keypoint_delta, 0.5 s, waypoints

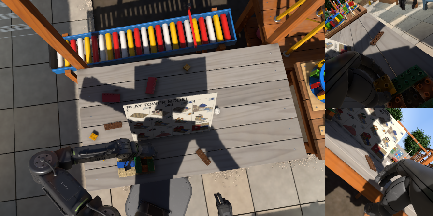R 292 1134 -272, -7 90 42, -14 -43 89, 42, tips 13 12 105, 19 67 106, 5 67 105, -8 34 55, -18 33 50. L -52 1089 -49, 3 98 -21, -99 0 -13, 26, tips 13 -19 104, 20 -58 105, 5 -58 105, -8 -35 47, -18 -35 43. Base. Camera 1933, 1 98 17, 100 -1 0

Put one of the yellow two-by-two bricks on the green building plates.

R500500500499498505500502497t500500500i500501500m500500500r500500500l500500500 L501506498515502507487502504t501482495i499511497m499509497r500501501l501501501 B500500500
